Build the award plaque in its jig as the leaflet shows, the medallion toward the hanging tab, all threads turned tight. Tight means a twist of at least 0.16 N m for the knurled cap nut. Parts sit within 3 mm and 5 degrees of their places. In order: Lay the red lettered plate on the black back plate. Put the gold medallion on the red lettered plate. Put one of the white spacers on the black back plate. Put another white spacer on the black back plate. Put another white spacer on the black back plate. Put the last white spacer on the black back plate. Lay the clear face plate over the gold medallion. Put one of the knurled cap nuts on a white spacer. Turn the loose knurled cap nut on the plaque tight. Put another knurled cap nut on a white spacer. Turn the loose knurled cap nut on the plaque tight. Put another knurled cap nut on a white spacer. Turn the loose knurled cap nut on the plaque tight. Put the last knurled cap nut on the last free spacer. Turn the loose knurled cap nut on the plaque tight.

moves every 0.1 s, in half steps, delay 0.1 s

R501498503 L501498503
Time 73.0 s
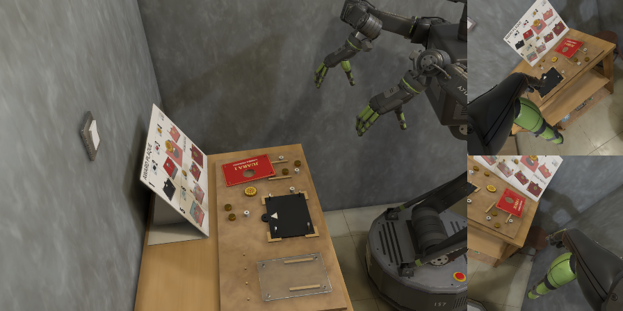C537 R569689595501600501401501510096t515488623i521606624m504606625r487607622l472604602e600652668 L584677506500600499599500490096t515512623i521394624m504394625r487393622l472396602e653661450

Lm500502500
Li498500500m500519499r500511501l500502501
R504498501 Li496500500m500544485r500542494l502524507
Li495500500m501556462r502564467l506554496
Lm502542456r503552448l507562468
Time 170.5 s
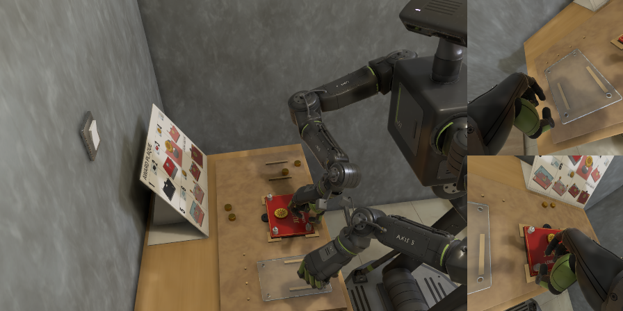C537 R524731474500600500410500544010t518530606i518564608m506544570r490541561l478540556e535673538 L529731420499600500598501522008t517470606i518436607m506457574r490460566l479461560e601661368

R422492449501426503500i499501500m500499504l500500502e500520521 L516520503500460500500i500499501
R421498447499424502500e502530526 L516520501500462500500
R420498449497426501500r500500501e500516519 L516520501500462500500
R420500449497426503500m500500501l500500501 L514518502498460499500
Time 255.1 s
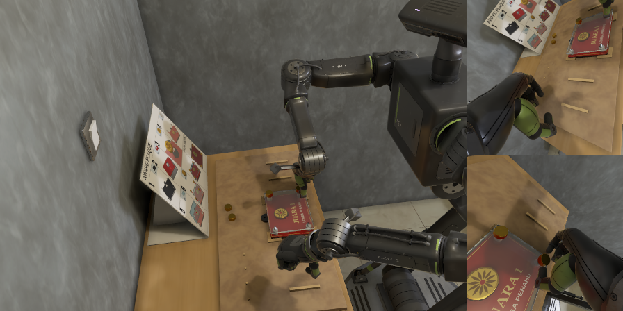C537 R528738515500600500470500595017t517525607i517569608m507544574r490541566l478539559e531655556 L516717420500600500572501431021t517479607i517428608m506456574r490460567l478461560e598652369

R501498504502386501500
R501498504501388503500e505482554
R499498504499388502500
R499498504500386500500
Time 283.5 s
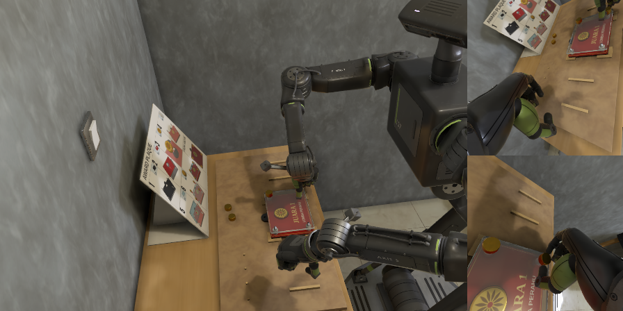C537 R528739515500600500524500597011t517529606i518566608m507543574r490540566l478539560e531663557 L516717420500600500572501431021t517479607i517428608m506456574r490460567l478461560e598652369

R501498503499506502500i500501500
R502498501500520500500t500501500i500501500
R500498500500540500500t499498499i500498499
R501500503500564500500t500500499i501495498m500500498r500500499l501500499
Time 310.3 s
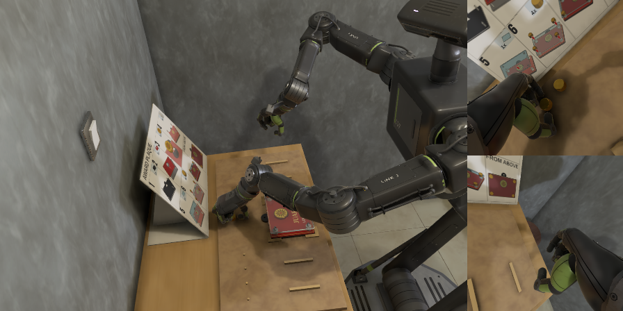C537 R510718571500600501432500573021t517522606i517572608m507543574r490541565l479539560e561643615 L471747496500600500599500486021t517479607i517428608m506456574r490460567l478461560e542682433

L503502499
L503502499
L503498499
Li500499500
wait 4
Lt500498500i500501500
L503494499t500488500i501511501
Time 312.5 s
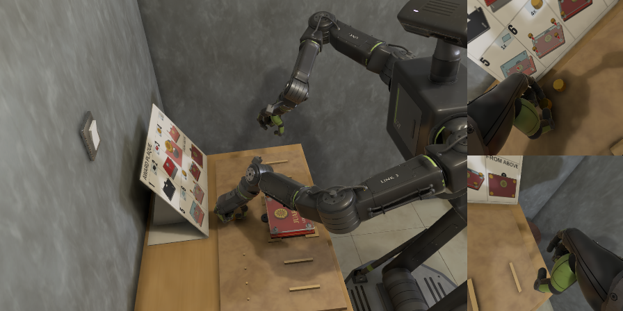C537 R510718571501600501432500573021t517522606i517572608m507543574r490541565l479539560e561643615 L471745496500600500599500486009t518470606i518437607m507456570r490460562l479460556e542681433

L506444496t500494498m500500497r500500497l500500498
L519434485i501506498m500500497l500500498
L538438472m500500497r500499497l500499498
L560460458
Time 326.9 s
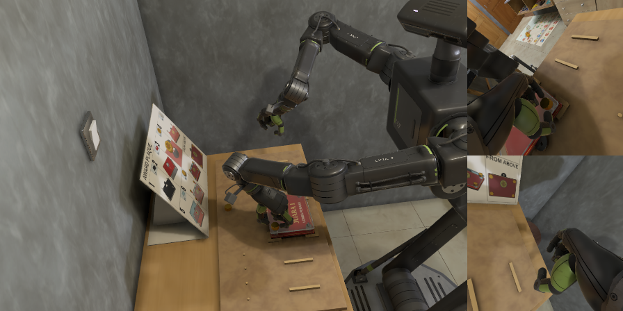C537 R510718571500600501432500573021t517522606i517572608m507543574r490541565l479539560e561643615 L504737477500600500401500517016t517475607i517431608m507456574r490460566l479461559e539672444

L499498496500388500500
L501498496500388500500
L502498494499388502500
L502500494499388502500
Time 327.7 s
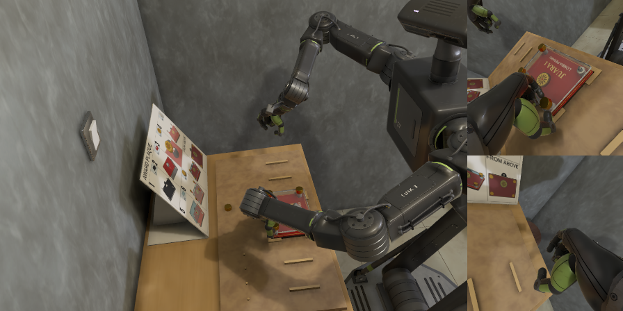C537 R510718570500600501432500573021t517522606i517572608m507543574r490541565l479539560e562643615 L503738475501600500486500401016t517475607i517431608m507456574r490460566l479461559e551675404

hold
hold
Lt500496500i500504500
L504498499499502502500t500495500i500505500
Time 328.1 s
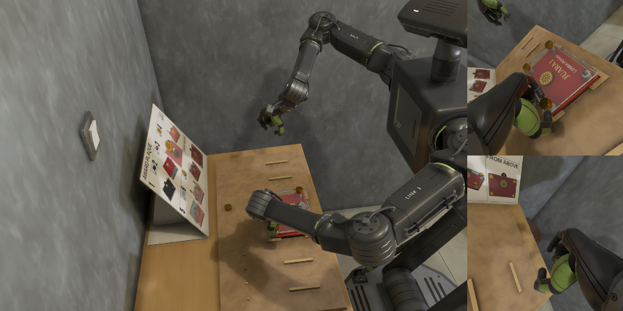C537 R510718571501600501432500573021t517522606i517572608m507543574r490541565l479539560e561643615 L503738475500600500488500401015t517475607i517432608m507456574r490460566l479461559e552675403

hold
L503498499500504500500i500505500
L503498499500506500500t500498500i500501500
L502498501500522500500t500501500
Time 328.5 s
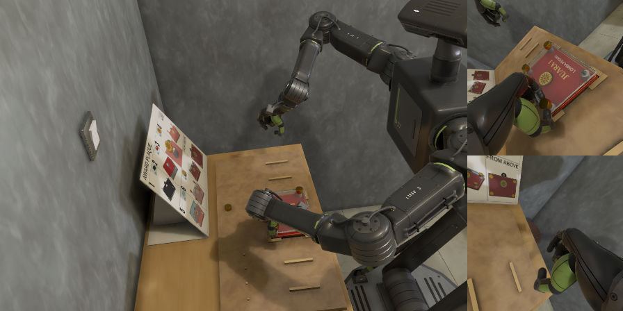C537 R510718571500600501432500573021t517522606i517572608m507543574r490541565l479539560e561643615 L503738476500600500485500401010t517471607i517436608m507456574r490460566l479461559e552675404

L500498500500544500500t500500499i500503499m500500499
L502498501499572502500t500498498i501506497m500500497r500500497l500499498
L504498501499598502500t500496498i501507497l501500497
L502498501500612500500m500500497r500500497l501500497
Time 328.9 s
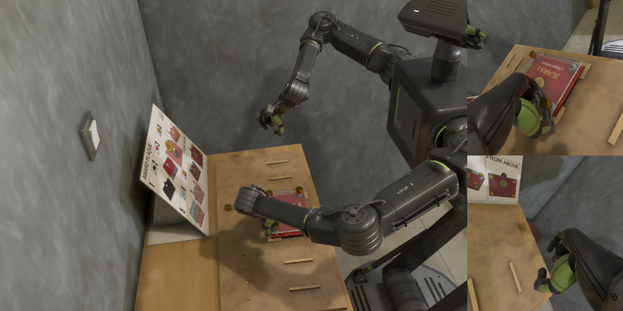C537 R510718571500600501432500573021t517522606i517572608m507543574r490541565l479539560e561643615 L503738476499600500438500422009t517470606i518437608m507456572r490460564l479461558e545676417

L503498499500614500500t500495498i501507497m500500497r500500497l501500497
L503498497499614502500m500500497r500500497
L503498497499614502500m500500497r500500497l500500498
L503498497497616501500m500500497r500500497l500500498
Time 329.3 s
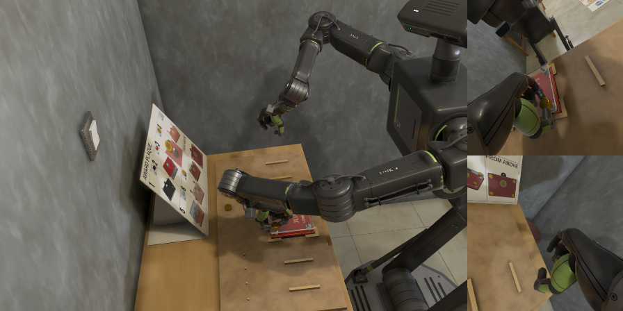C537 R510718571500600501432500573021t517522606i517572608m507543574r490541565l479539560e561643615 L504738477500600501400500496008t518470606i518436608m507456568r490460560l479461555e539674440

L503498497497614501500m500500497l500500498
L501498496499614502500m500500497r500499498l500499498
L502498494499614502500
L500498494499614502500m500499498r499499499l500499499
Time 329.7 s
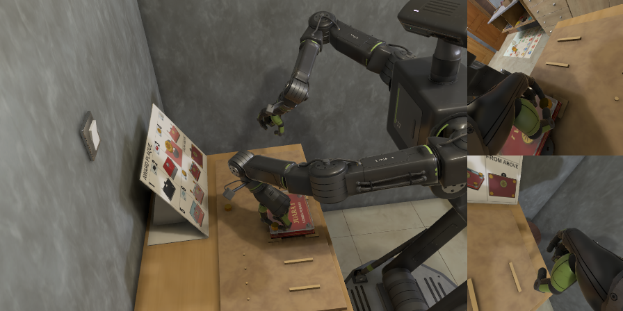C537 R510718571500600501432500573021t517522606i517572608m507543574r490541565l479539560e561643615 L505738476500600501432500573008t517469606i518436608m507456565r491460558l479460552e538669446

L500498494500614500500
L499498496500616500500m500499498r499499499l500499499
L499498496499616502500e498454460
L499498496501614503500
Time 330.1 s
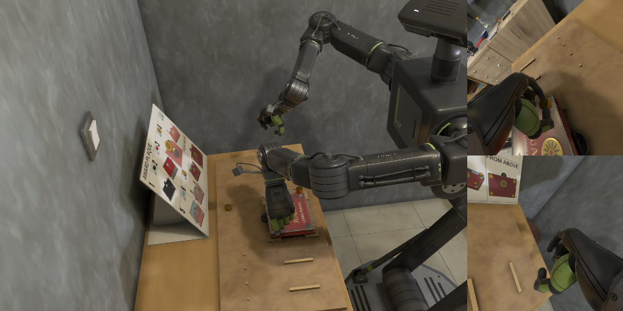C537 R510718571500600501432500573021t517522606i517572608m507543574r490541565l479539560e561643615 L505738476501600499512501599008t517469606i518436608m507455563r490459557l478459551e538661439

L497500495502614501500i501508497r500498499l500499499
L497500495503614499500e516480419
L497498495503616499500
L497498497502614501500
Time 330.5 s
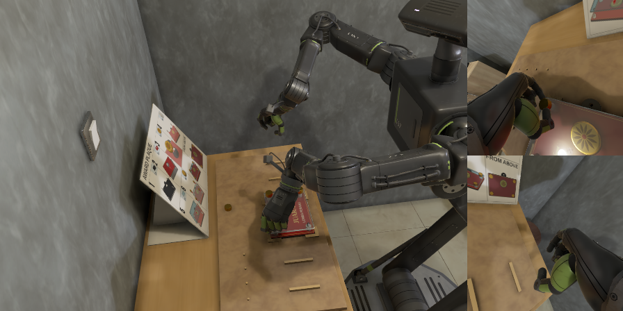C537 R510718571500600500432500573021t517522606i517572608m507543574r490541565l479539560e561643615 L504738475501600499583500555009t517470606i518437608m507455562r490457556l478458551e541655423

L499498497504614501500
L498498499504616499500
L500500500503616499500e538468435
L500498500503604499500
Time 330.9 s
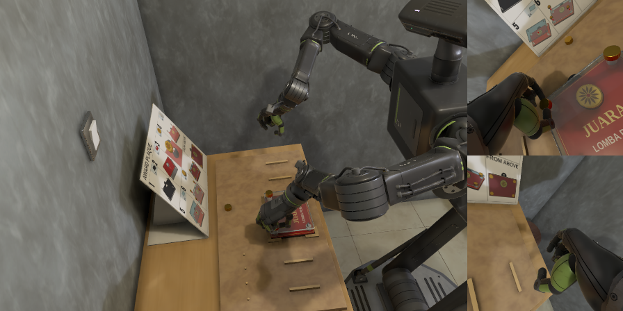C537 R510718570500600501432500573021t517522606i517572608m507543574r490541565l479539560e561643615 L504738475500600498596499473009t518470606i518438608m507455562r490457556l478458551e549648408

L502500501503592499500e511448499
L502498501504570499500
L502498501504536499500
hold
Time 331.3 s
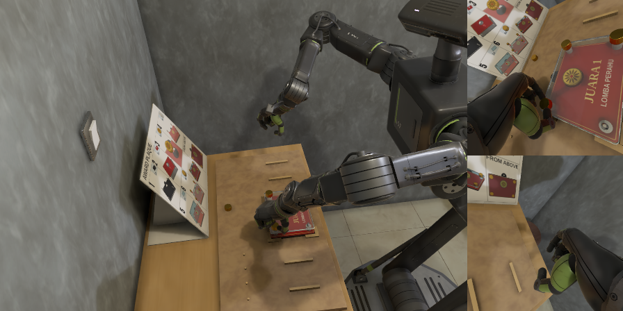C537 R510718571501600501432500573021t517522606i517572608m507543574r490541565l479539560e561643615 L503738475500600499571499430009t518470606i518437608m507455562r490457556l478458551e550638410

hold
hold
Lt500497499i501504499
L504498501502498501500t500499500i500501500e504510487
L506498502503488499500t500502500i500498500e507532471
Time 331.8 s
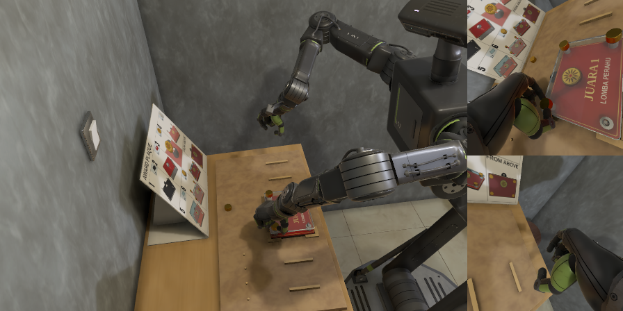C537 R510718571500600501432500573021t517522606i517572608m507543574r490541565l479539560e561643615 L503738475499600499571500429009t519470606i518437608m507455562r490457556l478458551e550639409

L506496502503468499500t499504500i499496500e510562457
L506496500501442498500t498506499i499494499m500501502r500501501l500501501e509574459
L505494497501414498500m500501506r500500503
L505494497500394500500t499502500m500502507r500501504l501502505
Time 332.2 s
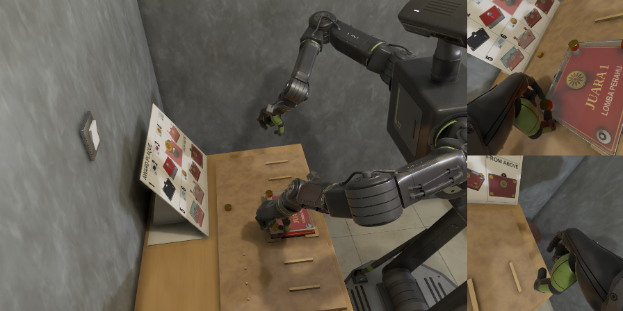C537 R510718570501600501432500573021t517522606i517572608m507543574r490541565l479539560e561643615 L503738475501600499590499456016t517475606i517432608m507456563r490458556l478458551e551653403

L504494501499386502500t500499500m500501507r500502507l501501504
L505496504499386502500m500500506l501501506
L506498502497386501500t500499500r500501504
L504500499498386499500r500500502l500501504e465516594
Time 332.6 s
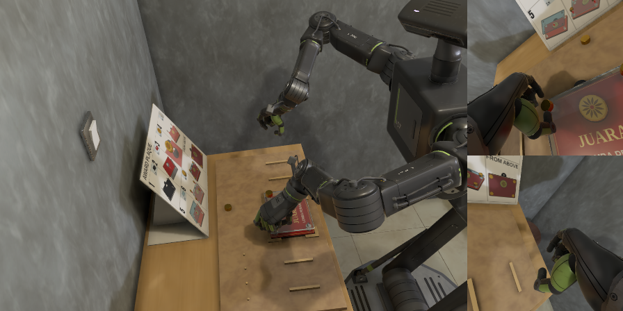C537 R510718571500600501432500573021t517522606i517572608m507543574r490541565l479539560e561643615 L504737475500600500593500538016t517475606i517431608m507457572r490460564l479460557e543661417

L506500502498386499500m499500501r500500502l500500502
L506498502498388499500l500500501
L506500502498388499500e488522576
L504500501500388500500m500500501e491498573
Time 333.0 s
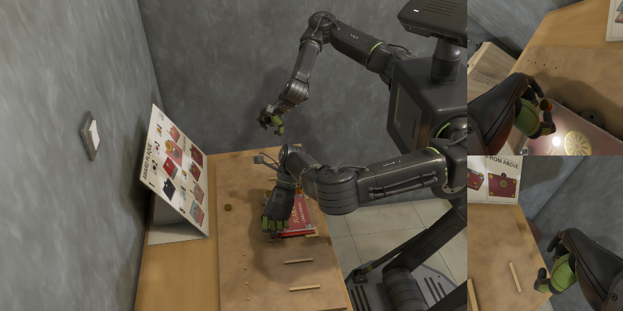C537 R510718571501600501432500573021t517522606i517572608m507543574r490541565l479539560e561643615 L504738475500600500532500595016t517475606i517430608m506457574r490460566l478461559e539665435

L501498503500386500500e495496566
L500498500500388500500e497502556
L502498501500388500500
L500494500500388500500
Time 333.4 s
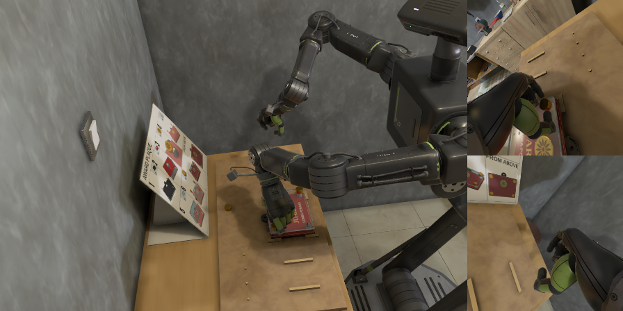C537 R510718571501600501432500573021t517522606i517572608m507543574r490541565l479539560e561643615 L504738476500600500448500586016t517475606i517430608m506457574r490460566l478461559e538666446

L500496500500388500500
L501500498500388500500
L501500496500388500500
L499498496502388501500
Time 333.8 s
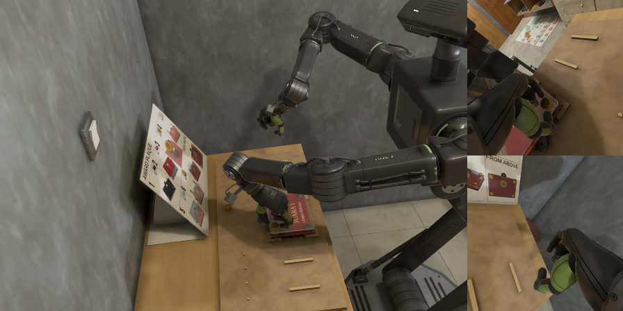C537 R510718571500600501432500573021t517522606i517572608m507543574r490541565l479539560e561643615 L504738477500600500402500517016t517475606i517430608m506457574r490460566l478461559e539672443

L499498496501388503500
L502498494500386500500
L502500494500388500500
L501500496501388503500
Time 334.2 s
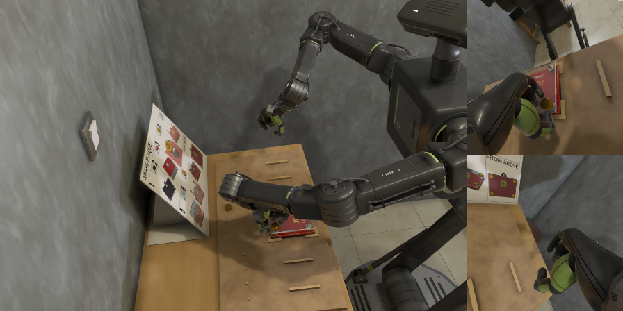C537 R510718571501600501432500573021t517522606i517572608m507543574r490541565l479539560e561643615 L503738476500600499422500437016t517475606i517430608m506457574r490460566l478461559e543674421

L503502497501386503500
L505500497502404501500
L504498499502448501500
hold
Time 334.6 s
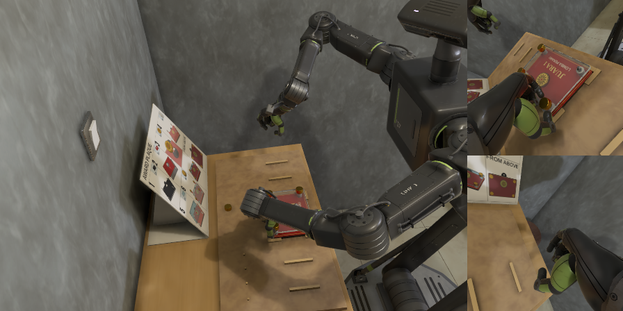C537 R510718570500600501432500573021t517522606i517572608m507543574r490541565l479539560e561643615 L503738475500600500486500401016t517475606i517430608m506457574r490460566l478461559e551673404

hold
hold
Lt500495500i500505500
L503498497502502501500
